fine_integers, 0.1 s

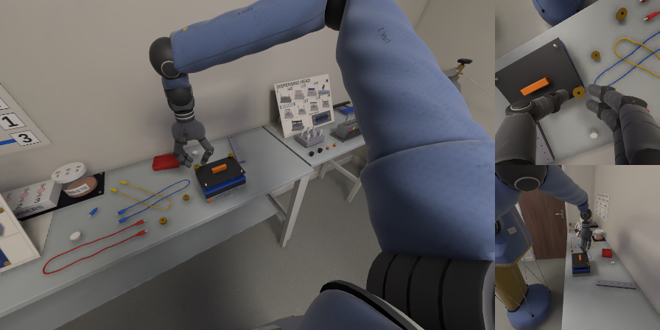R 704 -65 139, 0 0 -100, 40 92 0, 31, tips 0 -27 176, 15 26 178, -15 27 178. Base. Camera 134 -37 591, 69 -29 -66, -39 -92 0
70417,-6495,13921,-6406,-30714,39,3132,0,-2742,17622,1517,2631,17779,-1517,2651,17810,0,0,0

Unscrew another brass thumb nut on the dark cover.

70354,-6522,12581,-6403,-30715,42,2658,0,-2442,17522,1517,2431,17779,-1517,2351,17710,2,4,0
